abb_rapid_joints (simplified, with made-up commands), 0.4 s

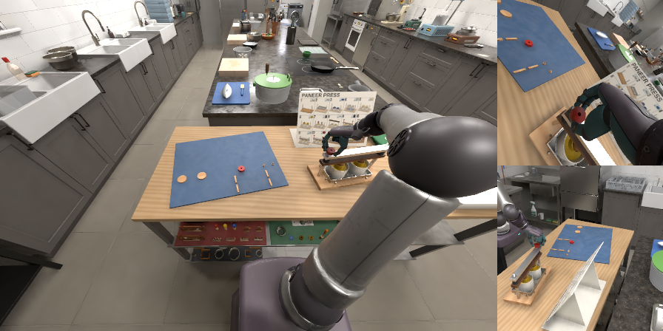R joints 40 23 7 87 36 61 -83, 528 -191 1041, -1 0 -100, 83 55 -1, 27, tips 13 24 124, 24 66 125, 6 67 125, -10 40 59, -21 40 53. Torso joints 627. Base. Head 0 48. Camera 21 152 1512, 67 0 -74, 0 -100 0
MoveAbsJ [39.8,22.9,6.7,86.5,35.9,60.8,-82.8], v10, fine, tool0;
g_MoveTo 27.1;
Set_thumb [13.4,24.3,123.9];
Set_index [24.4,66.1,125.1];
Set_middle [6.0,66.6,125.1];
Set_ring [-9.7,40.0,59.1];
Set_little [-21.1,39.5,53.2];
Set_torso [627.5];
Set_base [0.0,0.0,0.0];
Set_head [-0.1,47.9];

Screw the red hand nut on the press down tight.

MoveAbsJ [20.9,11.9,-6.7,100.9,16.1,32.1,-23.3], v200, fine, tool0;
g_MoveTo 12.2;
Set_thumb [17.5,40.2,119.9];
Set_index [22.8,56.4,122.4];
Set_middle [5.5,58.0,121.5];
Set_ring [-9.7,41.2,57.0];
Set_little [-21.1,40.6,51.9];
Set_base [0.0,-0.1,0.0];
